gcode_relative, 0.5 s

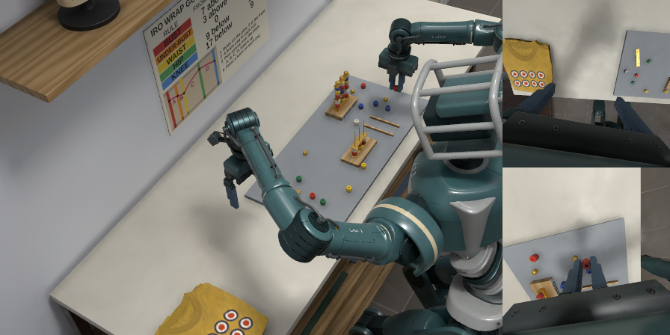R 461 -376 881, 1 0 -100, -99 -15 -1, 16. L 390 342 1087, 0 0 -100, 0 -100 0, 110. Base. Camera -439 1055 2289, 52 -46 -72, -73 -68 -10

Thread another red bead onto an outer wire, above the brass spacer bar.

T1 G91 G1 X-17.6 Y97.4 Z44.3 A0.0 B0.0 C0.0 S0.5
